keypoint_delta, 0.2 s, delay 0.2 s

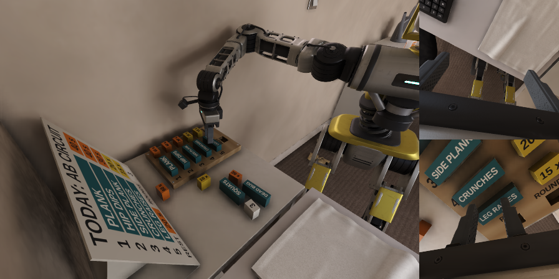R -4 448 608, 0 100 0, -22 0 98, 34. L 437 214 109, 0 100 0, -84 0 55, 110. Base. Camera 521, 0 60 80, 100 0 0

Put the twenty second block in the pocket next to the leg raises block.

R550501412470500502527499499 B500500500
